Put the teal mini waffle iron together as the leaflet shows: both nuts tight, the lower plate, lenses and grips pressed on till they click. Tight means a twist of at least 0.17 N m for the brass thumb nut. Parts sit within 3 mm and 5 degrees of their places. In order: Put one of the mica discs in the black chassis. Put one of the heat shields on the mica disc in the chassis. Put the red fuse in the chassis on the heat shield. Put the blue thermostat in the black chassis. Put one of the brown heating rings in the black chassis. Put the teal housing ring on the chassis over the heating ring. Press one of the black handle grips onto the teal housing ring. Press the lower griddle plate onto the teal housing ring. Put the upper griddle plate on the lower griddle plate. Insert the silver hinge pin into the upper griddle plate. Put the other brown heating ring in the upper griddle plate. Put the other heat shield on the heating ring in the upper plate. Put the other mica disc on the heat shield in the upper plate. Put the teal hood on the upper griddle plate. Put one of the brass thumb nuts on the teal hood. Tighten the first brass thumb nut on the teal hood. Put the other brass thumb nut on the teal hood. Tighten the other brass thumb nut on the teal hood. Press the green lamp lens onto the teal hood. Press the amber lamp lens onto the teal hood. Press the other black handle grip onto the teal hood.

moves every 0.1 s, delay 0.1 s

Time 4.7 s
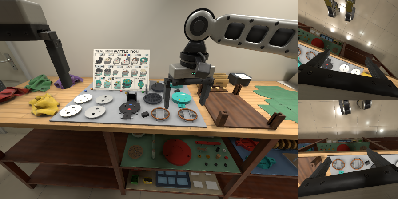C532 R528554329500600500401500485110e592509298 L445524302500600500401500486110e397484250 E492532

hold
B504500500
B513500499
B526500498
B539500498
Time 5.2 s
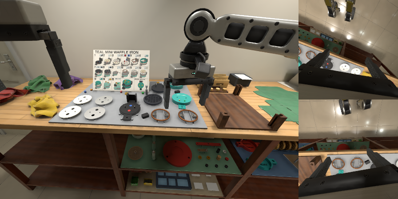C532 R528554330500600500401500485110e592509298 L445524302500600501401500486110e396484250 E492532

B549500498
B557500497
B562500497
B564500497
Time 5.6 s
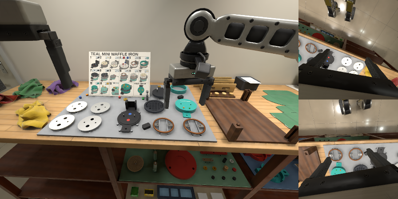C532 R528554329500600500401500485110e592509298 L445524302500600500401500486110e397484250 E492532

B563500496
B559499496
B552499497
B543500498
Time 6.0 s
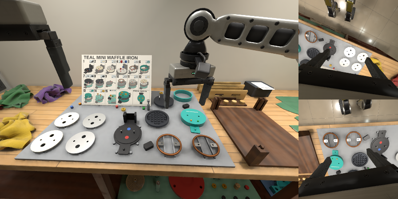C532 R528554329500600500401500485110e592509297 L445525302500600500401500486110e397484249 E492532

B532500498
B520500499
hold
hold
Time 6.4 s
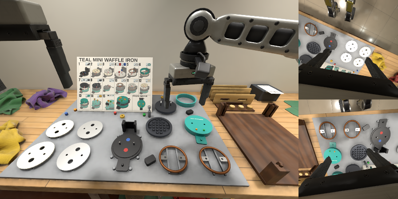C532 R528554329500600500401500485110e592509297 L445525302500600500401500486110e397484249 E492532

B500500500
E508508
E524526
E539541
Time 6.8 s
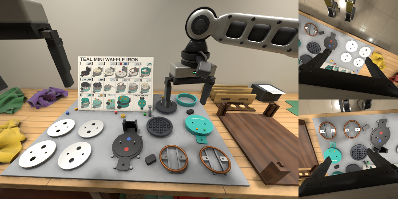C534 R531553329500600500401500488110e595508295 L447524304500600500401500489110e397483253 E493534

E538540
hold
hold
hold
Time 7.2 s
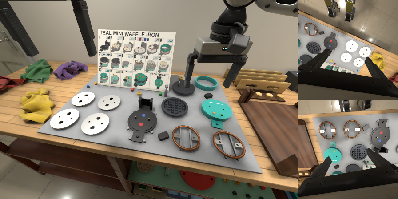C542 R544550325500600500400500501110e602506284 L457521311500600500400500501110e401480268 E501542

hold
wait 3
L497504504
L493510510500501500500
L487518517500502500500
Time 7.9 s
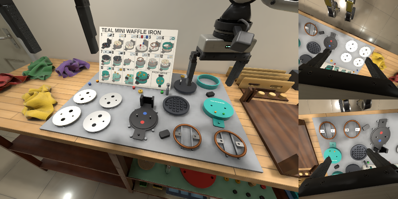C542 R544550325500600500400500502110e602506284 L456522313500600500400500502110e401481269 E501542

L482524523500502500500
L478531530500503500500
L474537535500503500500e493518513
L473541537500503500500e494519513
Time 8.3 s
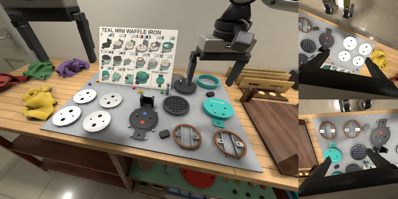C542 R544550325500600500400500502110e603506284 L448534324500600500400500506110e398488274 E501542

L473541536501504500500e496520514
L474542535501504500500e498520515
L474542535500503500500e500520515
L475542534500503500500e502522517
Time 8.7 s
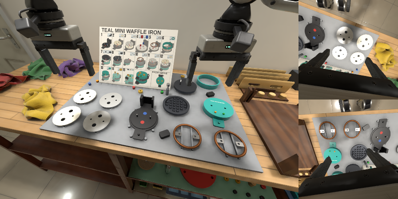C542 R544550325500600500400500502110e603506284 L437552339500600500401500511110e397497280 E501542

L476541533501503500500e501528518
L477540531501503500500
L478539530501503500500
L481538528501503501500
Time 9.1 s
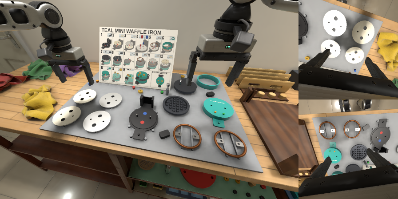C542 R544550325500600500400500502110e603506283 L427567351501600499401501515110e397506286 E501542

L483536525501502500500
L486531520501502500500
L489525515
L495517510
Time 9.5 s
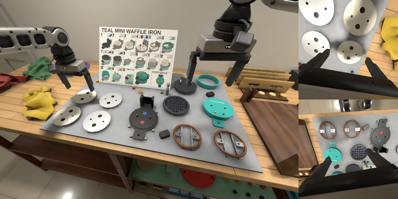C542 R544550325500600500400500502110e603506283 L419583362500600500402500518110e402516293 E501542

L498510505
L500504502
L500501500
hold
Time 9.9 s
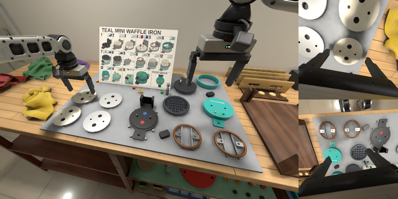C542 R544550325500600500400500502110e603506284 L418588365500600500402500519110e404519295 E501542

hold
L500503501500501500500
L500506502
L501511502
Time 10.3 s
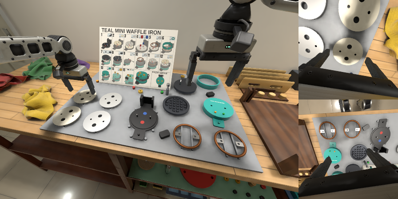C542 R544550325500600500400500502110e603506284 L418590365500600500402500520110e404520295 E501542

L501514502
L500515501e504504503
L500512501
L500508500
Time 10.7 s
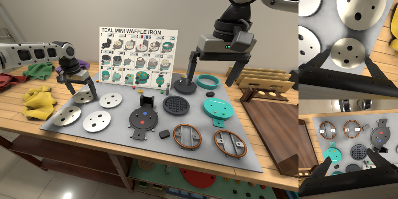C542 R544550325500600500400500502110e603506283 L418595365500600500402500520110e405522296 E501542

L500505500
hold
hold
hold
L500500500500500500493
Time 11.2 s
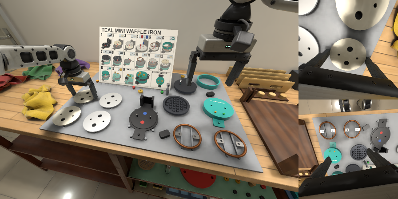C542 R544550325500600500400500502110e603506283 L418597366500600500402500520110e405523297 E501542

hold
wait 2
L500498500
L500495499
L504490496
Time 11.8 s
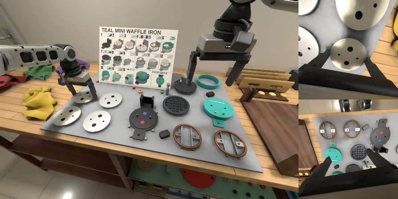C542 R544550325500600500400500502110e603506283 L418596366500600500402500520106e405523297 E501542

L510487491
L518485484
L526487476
L533489468
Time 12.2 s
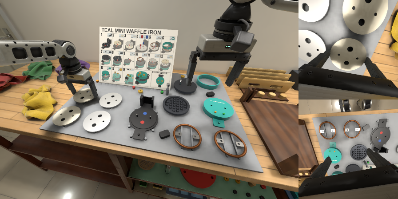C542 R544550325500600500400500502110e603506283 L422591362500600500402500520106e402519294 E501542

L539492463e492482489
L542494461
L544495460
L545496462
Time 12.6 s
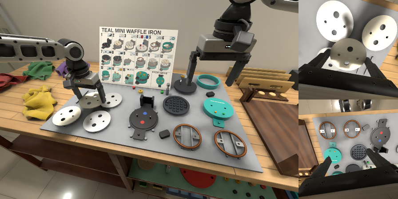C542 R544550325500600500400500502110e602506284 L441587345500600501402500520106e399511289 E501542

L547496465
L549496468e520488510
L550497471e525487512
L550498477e529491515
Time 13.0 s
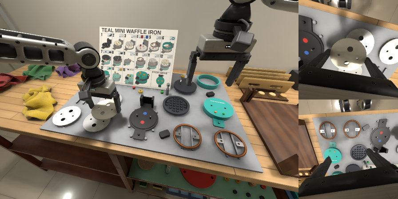C542 R544550325500600500400500502110e603506284 L461586330500600501402499520106e406506293 E501542

L549500485e534496517
L547502496e537500518
L544504506e539504517
L538506512e536506514
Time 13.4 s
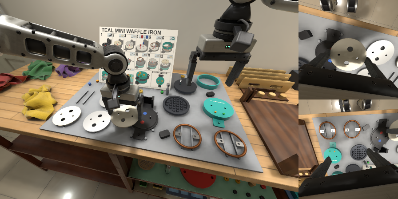C542 R544550325500600500400500502110e603506284 L482586325500600500402500520106e422505300 E501542

L529508512
L520507509
L510506505
L504505502
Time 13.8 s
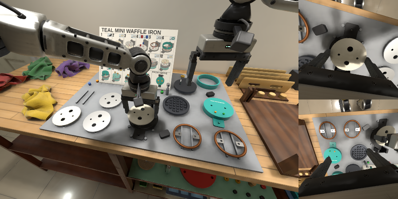C542 R544550325500600500400500502110e602506283 L493589329500600500402500520106e431508303 E501542

hold
L500500501
hold
hold
L500500500
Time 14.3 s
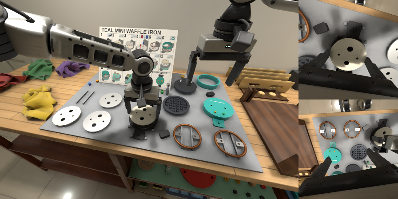C542 R544550325500600500400500502110e603506283 L494590330500600500402500520106e432509304 E501542

L500502501
L500504501
L500505501
L501505500
L501506500
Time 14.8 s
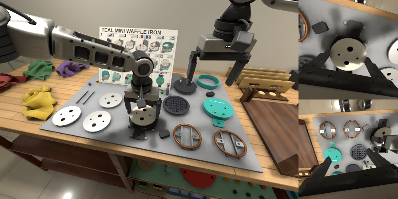C542 R544550325500600500400500502110e603506283 L494591330500600500402500520106e432510304 E501542

L500506500
L499505500
L500505500
L500505500
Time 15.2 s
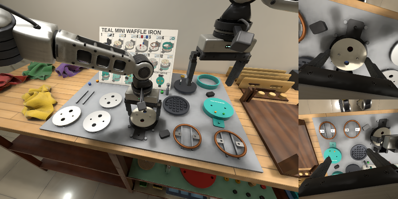C542 R544550325500600500400500502110e603506283 L494594330500600500402500520106e432511305 E501542

L500504500
hold
hold
hold
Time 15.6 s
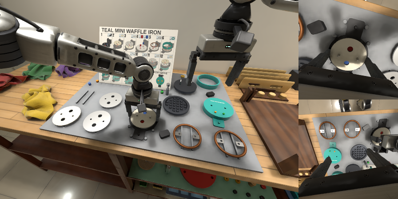C542 R544550325500600500400500502110e603506283 L494595330500600500402500520106e433512305 E501542

L500500500500500500505
hold
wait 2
L500498500
L499494500
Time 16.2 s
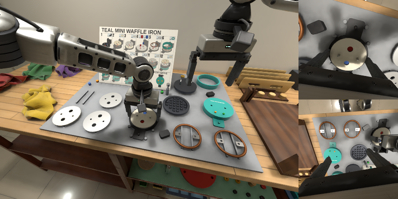C542 R544550325500600500400500502110e603506283 L494595330500600500402500520110e433512305 E501542

L494489503
L487484509
L477482516
L465483524e478494493
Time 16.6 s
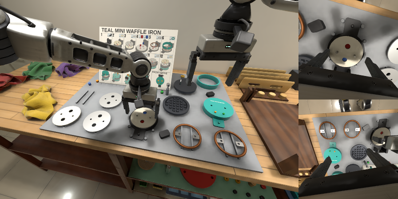C542 R544550325500600500400500502110e603506284 L490590333500600500402500520110e428510303 E501542

L456486530e475497492
L450490533e475503493
L449496534e478507494
L451500533e484509496
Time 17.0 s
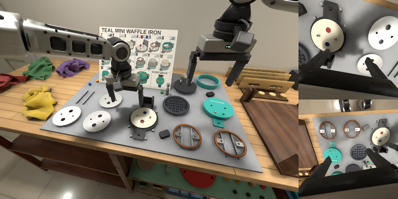C542 R544550325500600500400500502110e603506284 L471585346500600500402500520110e417510300 E501542

L459503528e489510498
L468507522e494510500
L479508515e498507501
L488507508
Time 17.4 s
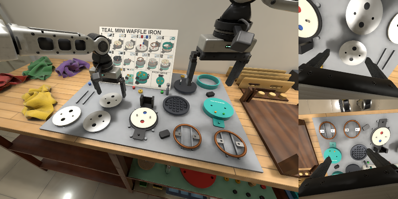C542 R544550325500600500400500502110e603506283 L456586356500600500402500520110e414514300 E501542

L495504503
L499502501500500500500
hold
L501500500
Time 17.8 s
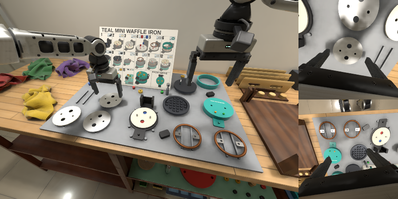C542 R544550325500600500400500502110e603506284 L452588358500600500402500520110e414515300 E501542

hold
L500501500
L501504500
L501509501
L501513501500499500500
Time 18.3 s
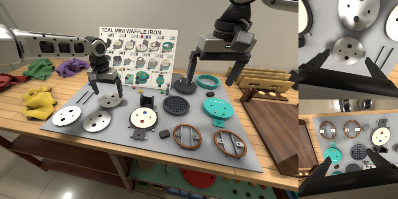C542 R544550325500600500400500502110e603506284 L452589358500600500402500520110e414516300 E501542

L500515500
L500514500
L500511500
L500507501
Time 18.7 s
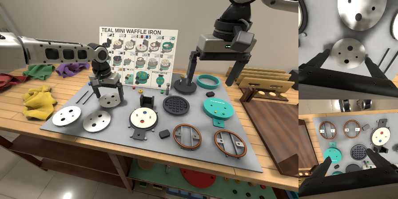C542 R544550325500600500400500502110e603506284 L453595359500600500402500519110e415519301 E501542

L500503500
hold
L500500500
hold
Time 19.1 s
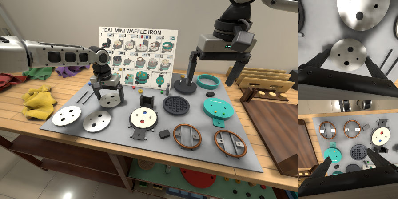C542 R544550325500600500400500502110e603506284 L453597359500600500402500519110e415520301 E501542

hold
L500500500500500501493
hold
L500500500500500500500
hold
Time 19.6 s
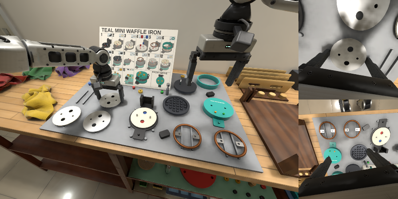C542 R544550325500600500400500502110e603506283 L453597359500600500402500519110e415520301 E501542

hold
hold
L500498500
L500495499
L503490496
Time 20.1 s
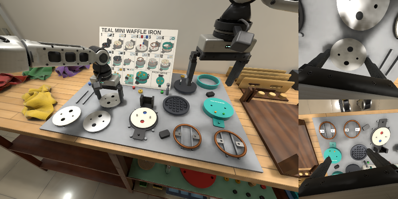C542 R544550325500600500400500502110e603506283 L453596358500600500402500519106e415519301 E501542

L506487490
L512485482e494485494
L518486472e494482493
L525488462e494484493
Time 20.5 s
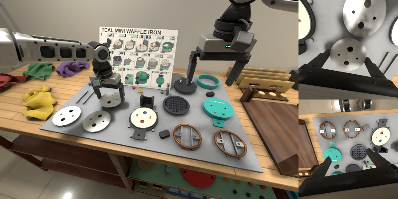C542 R544550325500600500400500502110e603506283 L458590351500600500402500519106e412514299 E501542

L528492456e496486494
L532494454e502485496
L535495455e508485499
L537495462e516489504
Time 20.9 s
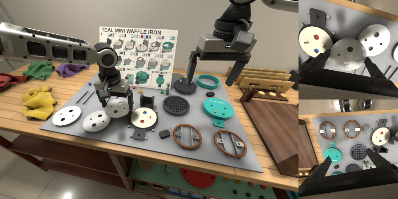C542 R544550325500600500400500502110e603506283 L471587332500600500402499519106e413507297 E501542

L539496472e523492507
L538499485e528497510
L536502499e530502511
L529505510
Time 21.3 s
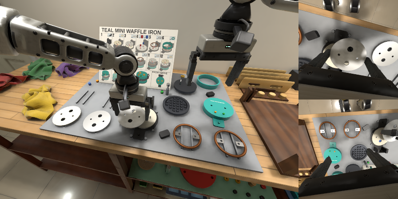C542 R544550325500600500400500502110e602506284 L487587324499600500402499519106e424506301 E501542

L522507515
L514507514
L507506509
L502504504
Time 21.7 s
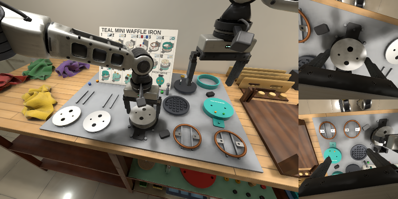C542 R544550325500600500400500502110e602506283 L494590330500600500402500519106e432509304 E501542

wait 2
L500500500
hold
L500501500
L500503500
L500504500
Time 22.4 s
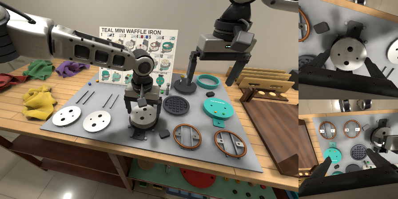C542 R544550325500600500400500502110e603506283 L494590330500600500402500519106e432510304 E501542

L500505500500501499500
L500506500
L499506500500500500500
L500505500
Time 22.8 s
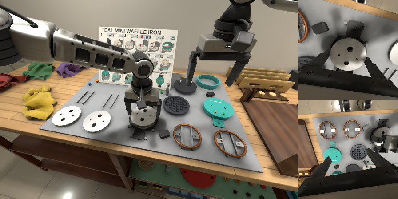C542 R544550325500600500400500502110e603506283 L494593330501600500402501520106e432511305 E501542

L501504500
L500504500
hold
hold
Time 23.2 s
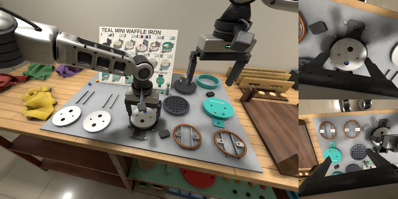C542 R544550325500600500400500502110e603506284 L494595330500600500402500520106e432512305 E501542

R500500500500500500460 L500501500499500500505
R500500500500500500460
R500500500500500500460
R500500500500500500462
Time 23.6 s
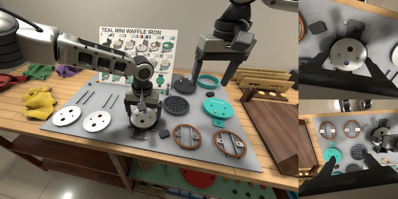C542 R544550325500600500400500502057e603506283 L494595330500600499402500520110e432512305 E501542

hold
hold
R499500501500498500500 L500498501
R496501503501495500500 L499495501
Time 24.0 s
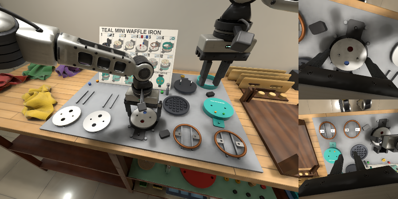C542 R544550325500600500400500501032e602506284 L494595330500600499402500520110e432512305 E501542

R492503507503489501500 L496490503501499500500
R487505511504481501500 L490484507502498501500e493488495
R483507514506474501500 L482479513503497501500e489484493
R479508518508468500500 L472476520505495501500
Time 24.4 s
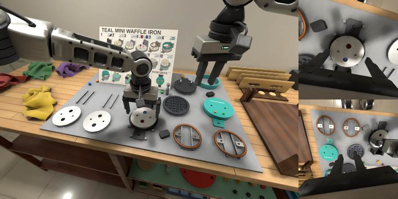C542 R541551328499600503401499485032e601506286 L492590332500600501402500518110e431510304 E501542

R477508520509464499500 L464475527506493502500
R476509521509463498500 L457477533507492502500
R476510521510463498500e486504511 L452481536508491502500
R475510521511464497500 L450486537509490502500
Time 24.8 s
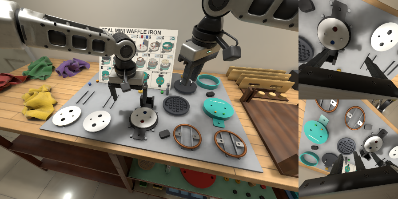C542 R532555336495599514421505439032e595510291 L478580343497600509400497509110e421505300 E501542

R476510521511464495500 L449491538509490502500
R476511521511464494500 L449495539510491501500e482502492
R476511521511464493500 L448499539510491501500e485503493
R476512520512464492500 L449499538510491501500e488506496
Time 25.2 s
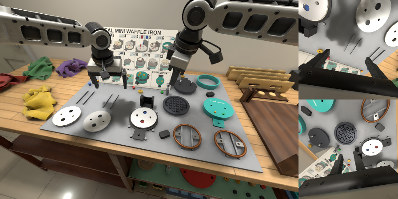C542 R520560346490596527471523407032e587513297 L453576361493597524400494492110e410505295 E501542

R476512520513465491500 L451501537509491501500e488513498
R476512520513465490500 L452502535509491500500e488519500
R476512521513466488500 L455504534509492500500
R476512521513466487500 L458504532509493500500
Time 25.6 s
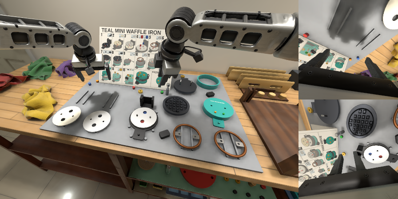C542 R509565355487591539525541412032e579516301 L431576377488593535403496478110e406512295 E501542

R476512520513467487500e480504507 L463505529508493500500
R476512520514467486500e480503506 L470507523506495499500
R476513520515468485500e479505506 L479507517505497500500
R477515520515469484500e480507505 L488507510503498500500
